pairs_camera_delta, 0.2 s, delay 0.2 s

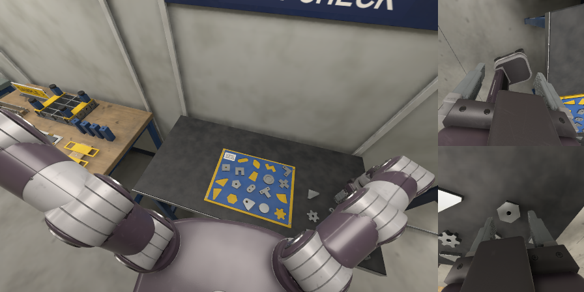R 614 246 842, 1 59 81, 98 -15 10, 62. L -427 237 671, 0 60 80, 65 -61 46, 94. Base. Camera 875, 0 -60 -80

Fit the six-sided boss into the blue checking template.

R: position x=-5 y=+18 z=+21 | L: position x=+0 y=+0 z=+0 rotation rx=+0.1 ry=+0.1 rz=+0.0 | base forward=+0 left=+0 turn_left=+0.0
